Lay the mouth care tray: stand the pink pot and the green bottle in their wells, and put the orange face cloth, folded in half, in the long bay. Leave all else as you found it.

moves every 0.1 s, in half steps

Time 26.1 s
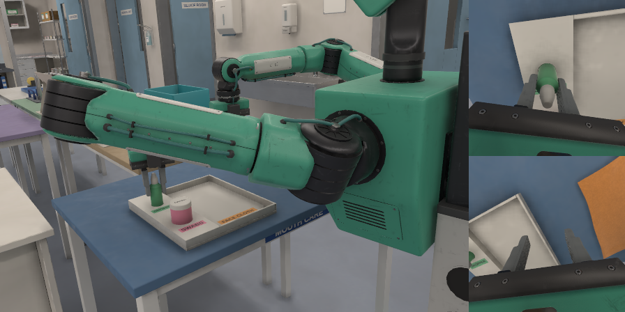C518 R494585544500600500592500538056e579527582 L441605499500600500593500537030e438527409

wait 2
L503498499
R503498499
hold
L503506499
L503514499
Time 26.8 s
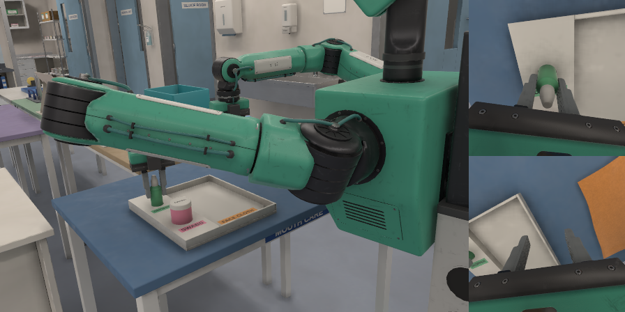C518 R494585544500600500592500538056e579527582 L442606499500600500593500537030e438528409

L503514499
L503510499500500500526
L503504499
L503502499
hold
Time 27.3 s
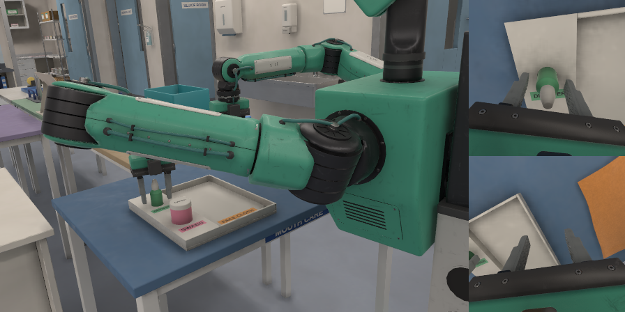C518 R494585544500600500592500538056e579527582 L442609499500600500593500537056e437529410

R504498500500502500500 L502494501
R519502506500508500500 L503474499
R536508514500516500500 L503450499e507476500
R553512521500522500500 L503428499e510466499
R563512527500526500500 L508418502
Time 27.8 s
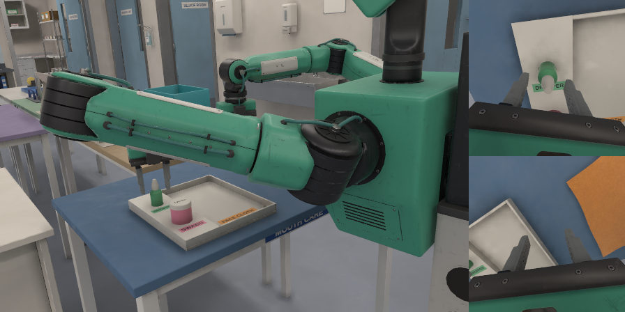C518 R501587547500600500596500528056e586528585 L441600499500600501593500537056e439525408

R565514528500530500500 L533434514499508502500
R566516526500530500500 L562460529499520502500
R567516527500530500500 L580486541500528500500e509486556
R566516529500530500500 L590506544498532499500e511490566
R566516529500530500500 L594516545500536500500e511498573
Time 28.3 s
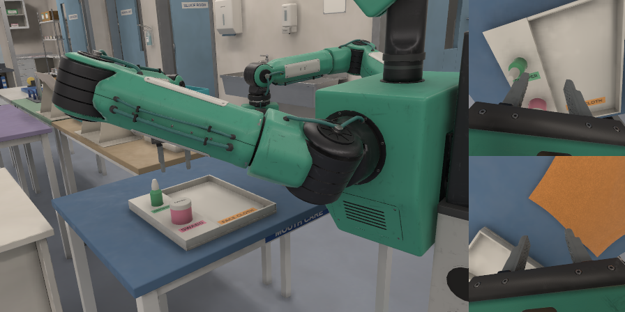C518 R519591555500600500600500499056e604530591 L458591508500600500598500519056e441519418

R567516527500530500500 L596518546500538500500e513502574
R566514526500530500500 L594516545500536500500e516504576
R566516526501530498500 L594516545501536498500e520506578
R566516526501530498500 L594516545501536498500e523508580
R566516526500530500500 L594516545500536500500e528510583
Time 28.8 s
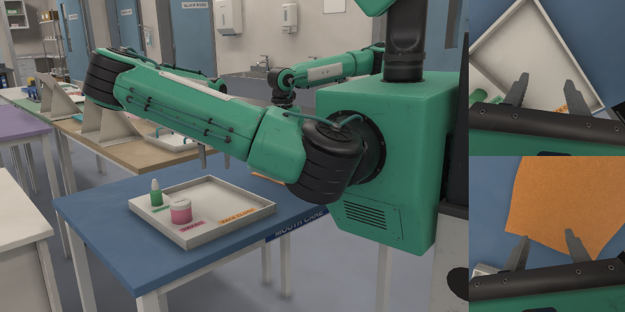C518 R537596563500600501595500470056e624533593 L484596521500600500599500483056e446519440

R566516526500530500500 L594516545500536500500e532510581
R566514526500530500500 L594514545501536498500e537512581
R566514526500530500500 L592516544501536498500e540514578
R566516526500530500500 L592516544500536500500
R564516525500530500500 L592516544502536501500
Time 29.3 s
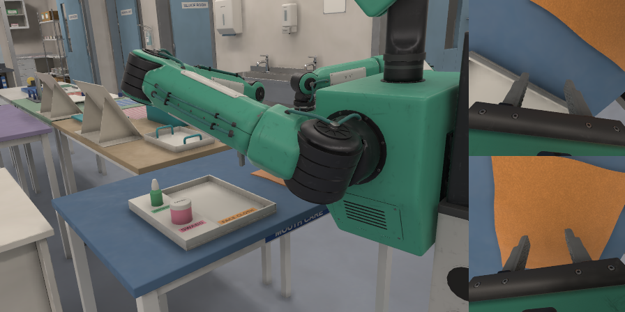C518 R555601571500600500583501444056e646538591 L510601535500600499587500450056e458522463

R562514524501530498500 L591514543503536499500
R559514522501528498500e559514481 L587514541501534498500e555520569
R552512518500524500500 L580514537500532500500e557516562
R542508515500520500500 L566510529500526500500e547518550
R531506511501514498500 L548506521501518498500e534514533
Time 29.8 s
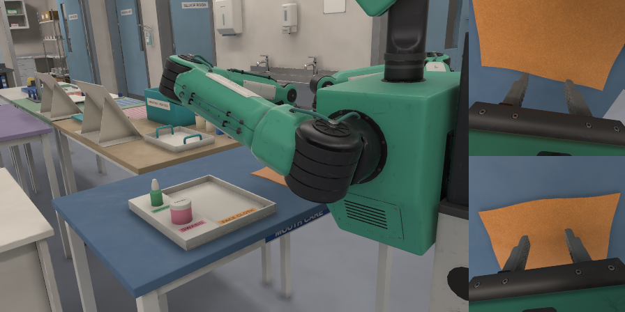C518 R570605577500600500566500425056e663543586 L533605546499600499567500426056e472527480

R516502504501508498500 L525504509503510499500
hold
hold
hold
hold
hold
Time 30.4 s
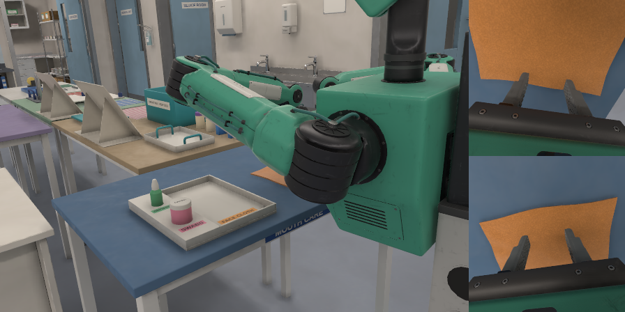C518 R573606578500600500563500423056e665544585 L536606548500600500564500423056e475528482

R499498497 L498498496
R498498496
L498498496
hold
hold
hold
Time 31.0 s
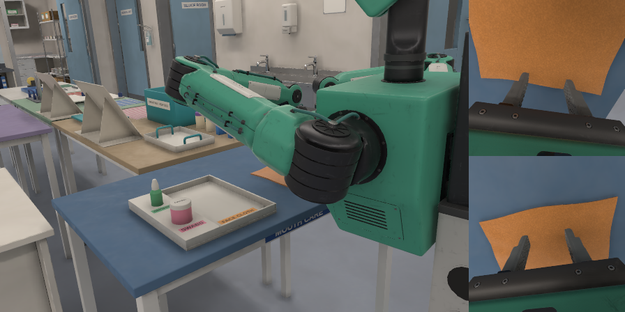C518 R572606578500600500563500423056e664544586 L535606548500600500564500423056e474528482

R500518496 L498518496
R500538493 L494536494500502500500
R497546494499500502500 L496546495
R499546495499502502500 L499546495
R500538496 L500536496
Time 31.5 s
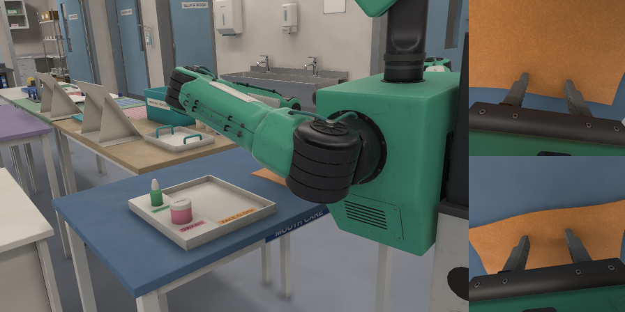C518 R572617577500600500563500422056e663546586 L534616547500600500563500422056e473533483

R499526497500500500494 L499524497500500500494
R499512497 L499512497
R501506498500498500490 L499504497501500498490
R500506500500498500490 L499504497500500500490e502500501
R500506500500500500490 L499504497500498500490e503498502
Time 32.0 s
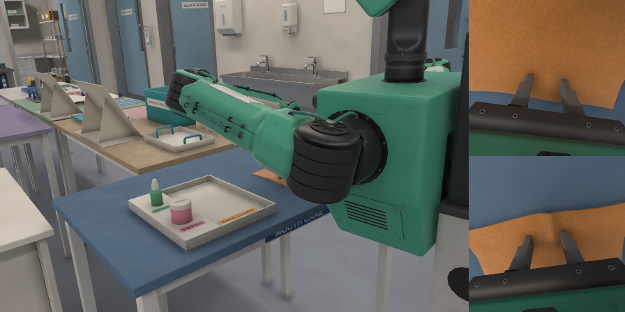C518 R572618577500600500563500423036e663547587 L534618547500600500563500423042e473535483

R501506498500498500490 L499504497498498499490
R501506498500498500490 L499504497498498499490
R501506498500498500490 L498504499500498500490
R501506498500498500490 L499504497500498500490
R501506498500498500490 L499504497500500500490
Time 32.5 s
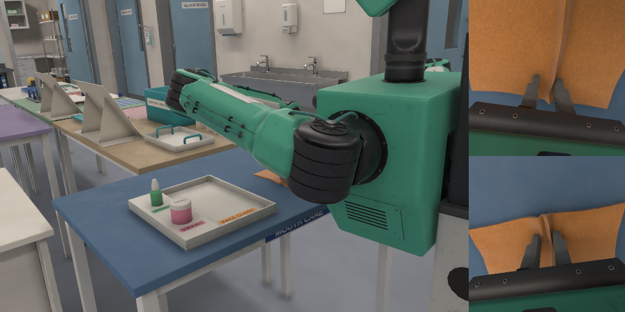C518 R572618577500600500565500424019e663547586 L534618547500600500565500424016e474535483

R501506498500500500490 L499504497500500500490
R501506498501500498491 L499504497500498500492
R501506498501500498494 L499504497500500500492
R501506498500500500494 L498504499500500500495
hold
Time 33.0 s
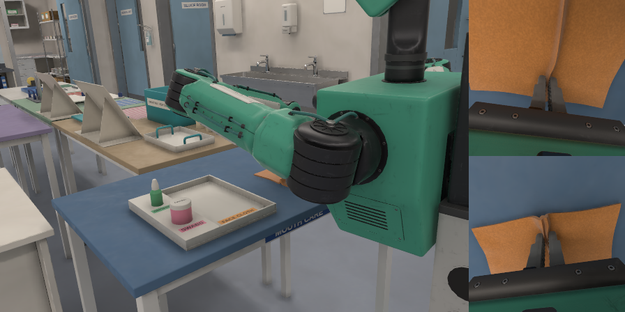C518 R572618577499600500565500424008e663547587 L535618547501600500565499424005e473535483

R503502499 L497500501
R503476499 L497474501
R503446499 L497444498
R502420497e505474496 L500420496e501456489
R500408496501498498500 L501408494499498502500e506452490
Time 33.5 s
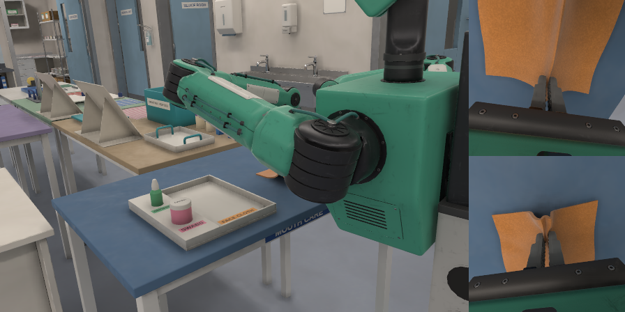C518 R572606577500600500565500424007e664545586 L535605547500600500565500424005e473529481

R494414503501488498500 L505414487499488502500e505454487
R483430509500478500500 L509428480500478500500e503458486
R472438509500470500500 L509438475500470500500e503458483
R464446507500464500500 L506446469498464499500e500458479
R453454501500462500500 L501454462498462499500e493464475
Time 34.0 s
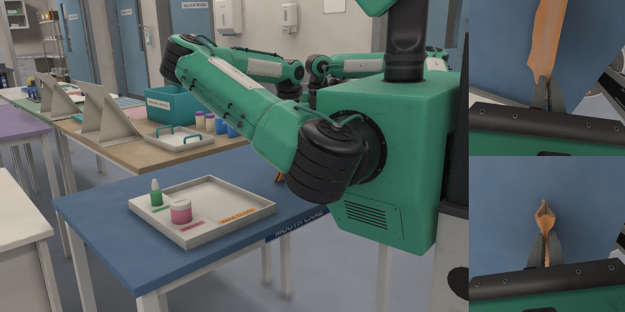C518 R565588580499600499582500443007e659538587 L537587541500600500582500443004e474516476

R446460494501462498500 L496462459500464500500e488470472
R436470487501462498500 L488472456500464500500e486472469
R430480481502464501500 L485480454500464500500
R428488477502464501500 L485488454500462500500
R427494474500464500500 L485494457498462499500
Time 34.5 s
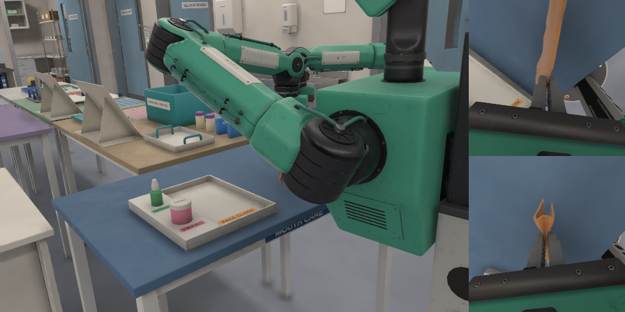C518 R546582576500600500597500476007e640531591 L533581530500600501597500476004e469508467

R425498473500464500500 L484498459498464499500
R425498473502462501500e419486504 L485498462500464500500e489480471
R426498469502462501500e419486500 L487498463500464500500e490478469
R427498467500464500500e419492497 L486498464499464502500
R424500463500464500500e418494494 L485500466498462499500
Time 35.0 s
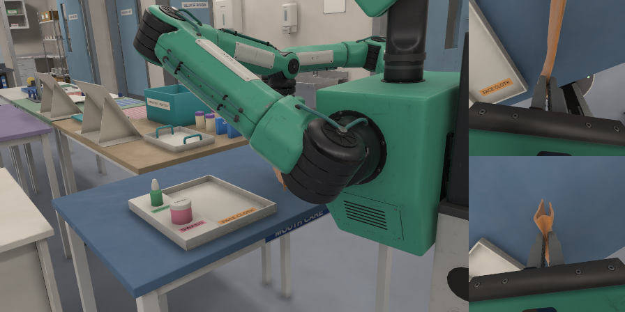C518 R525582568501600499599500511007e617528592 L529581520500600501599500511004e466502458

R424498463502464501500 L485498470498462499500
R426498460502462501500 L485498470500464500500
R427498458499462502500 L485498473500464500500
R426498456499464502500 L484498475500462500500
R428498457502466501500 L482498478500464500500
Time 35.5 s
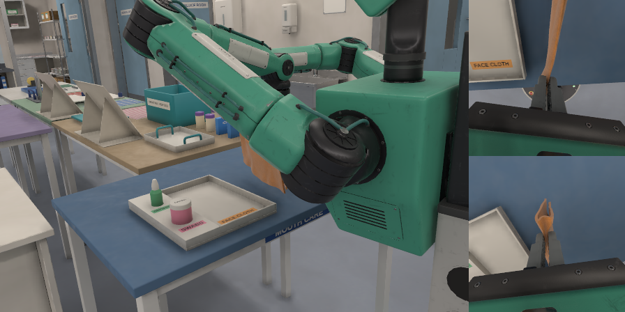C518 R507582558500600499591500542007e594527588 L525581514500600501591500542004e464498451

R436498459502468501500e429498475 L485500482500468500500e499486478
R446498462502470501500 L487498486500470500500
R458498469501476503500 L491498488500476500500
R470498476499482502500 L493498492500484500500
R485498487 L497500494498492499500
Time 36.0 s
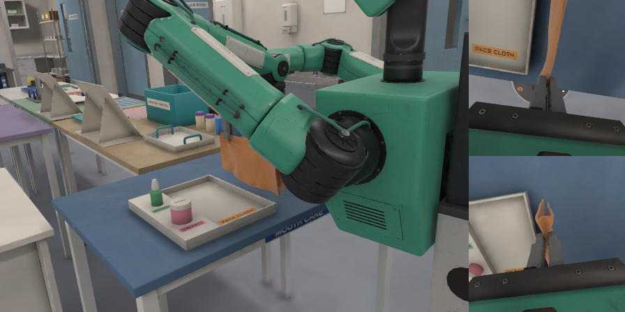C518 R492582548500600499577500564007e579527582 L521581511500600501577500564004e464495446

R496500495502498501500
L501498498
hold
hold
R500498500
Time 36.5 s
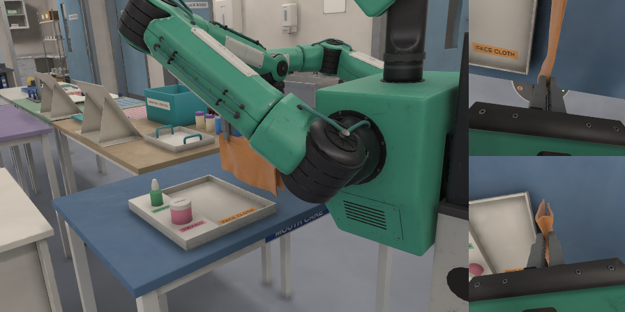C518 R492582548500600500577500564007e579527581 L521581511500600500577500564004e464495445

hold
hold
hold
hold
hold
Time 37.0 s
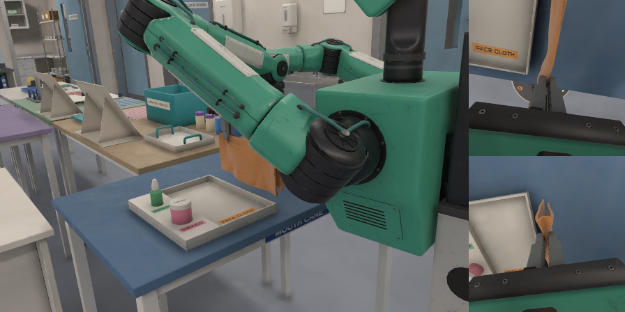C518 R492582548500600500577500564007e579527581 L521581511500600500577500564004e464495445

hold
hold
R481512485 L484514484500498500500
R461526468 L463528467
R449534457501498498500 L450536458
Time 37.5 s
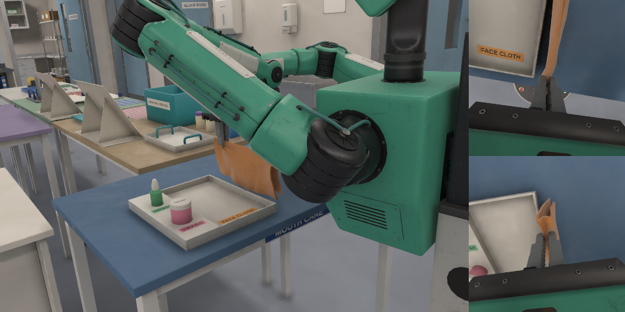C518 R486586544500600499577500564007e574529579 L516585507500600500576500564004e461497442

R447536456 L447538456502500497500e462524450
R449540457504498498500 L450540455504500498500
R450540458505500496500 L451542456505500496500
R450540458505500496500 L450544458503498495500
R451542461505500496500 L450544458503498495500
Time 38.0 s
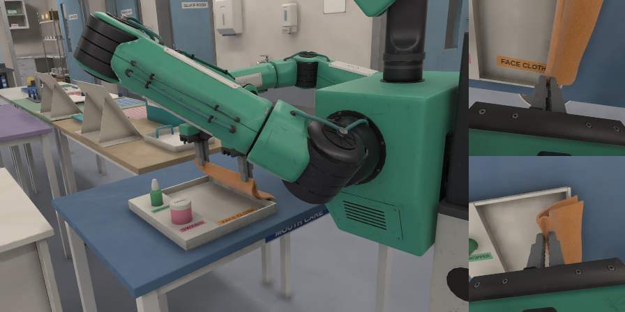C518 R472598532505600502576495564007e556535568 L501597495504600504576494565004e449505427

R453544462505500496500e441520446 L452544459505500496500
R453544462505500499500 L452546459505500496500e471540437
R453542462505498499500 L451544461503500495500
R455540463505498496500 L455542463503500495500
R463534467505500496500 L462534466505500496500
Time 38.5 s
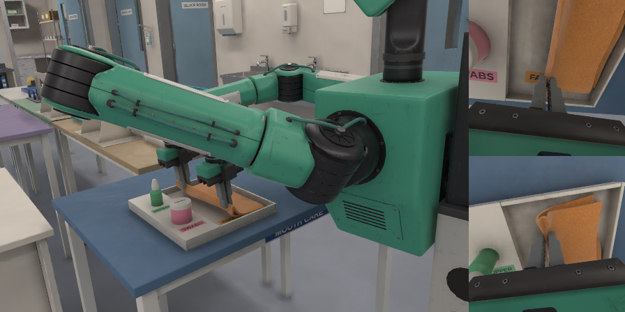C518 R458610521510599507576488564007e541541552 L488610484509599508576488564004e441517408

R473522475505500496535 L471522474504500498538e486540448
R486510488 L486510488501500498500e491528472
hold
L503498502
R504494500 L503494502
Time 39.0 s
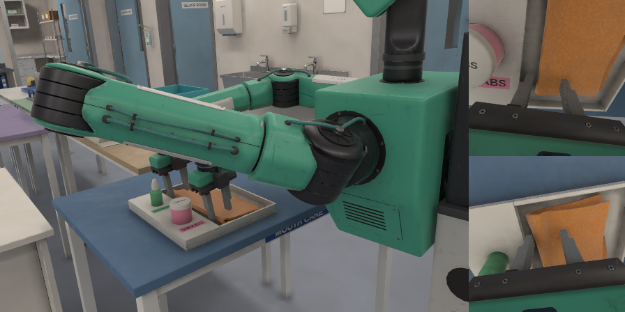C518 R455613519511599508575486564042e536544545 L485612482511599509576486564042e440522401

R501474498 L499474497
R499450497 L499450495
R504428498498500503500 L504430498498500503500
R508416502495500509534 L508418502495500509534e519454504
R513414510491500511500 L513414510491500511500e522444517
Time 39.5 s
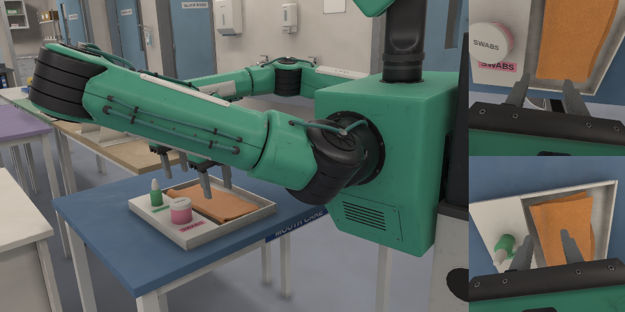C518 R455596519507600506576491565054e538536547 L485595481507600507576491564063e442515398

R519418511490500510500 L516418512490500510500e524446527
R517428510492500509500 L516430512491500511500e522452526
R514442508493500508500 L514444508493500508500e519462523
R510468503495500504500 L509468505495500504500e510480515
R504488500 L503488502
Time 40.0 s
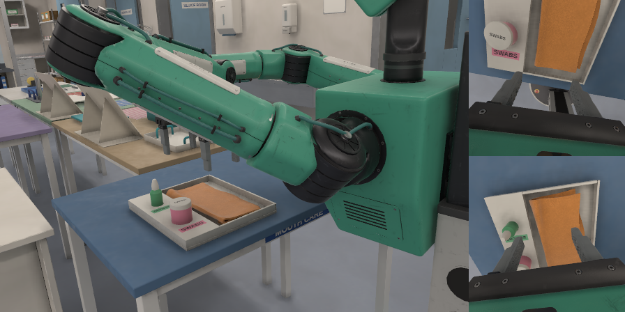C518 R459581521500600499576500565076e545529554 L488581484500600500576500565076e448503404

hold
L503500499
hold
hold
R505498503 L504498500
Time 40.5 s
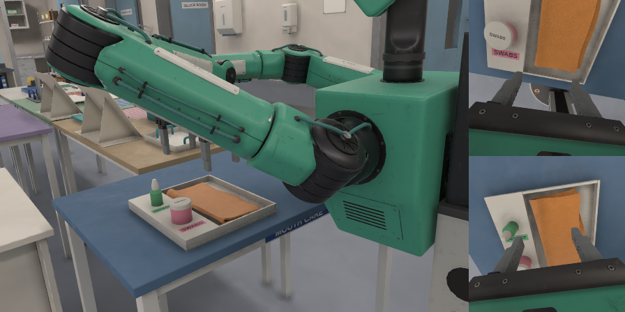C518 R458581521500600499576500565076e545529554 L488581484500600500576500565076e448503404

R505500503 L506498501
R506500501
R504498500
hold
hold
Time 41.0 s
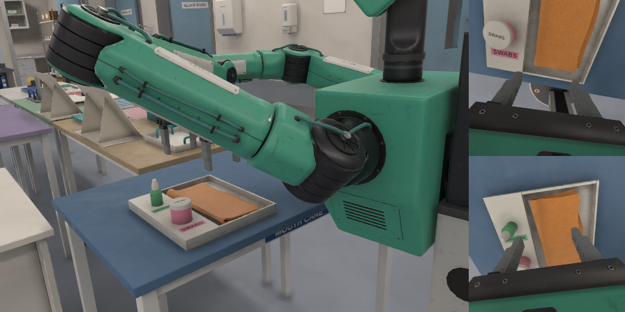C518 R459581521500600499576500565076e546529555 L489581484500600500576500565076e448503404

hold
hold
hold
hold
hold
